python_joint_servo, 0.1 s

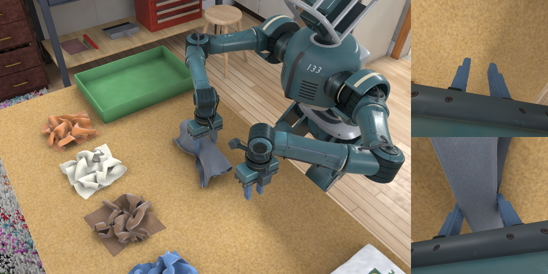R joints 92 16 -92 85 -87 90 -21, 479 -23 62, -1 0 -100, 100 0 -1, 54. L joints 103 50 -92 91 -81 98 -49, 495 274 143, 0 0 -100, -100 0 0, 30. Torso joints 265. Base. Camera 960 788 999, -37 -62 -69, -86 51 1
right.servo_j([1.614, 0.280, -1.600, 1.483, -1.524, 1.563, -0.370])
right.gripper.move(0.054)
left.servo_j([1.800, 0.874, -1.611, 1.583, -1.419, 1.706, -0.856])
left.gripper.move(0.030)
torso.move(0.265)
base.move(0.000, 0.000, 0.000)

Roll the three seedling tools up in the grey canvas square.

right.servo_j([1.650, 0.289, -1.574, 1.514, -1.492, 1.600, -0.348])
right.gripper.move(0.051)
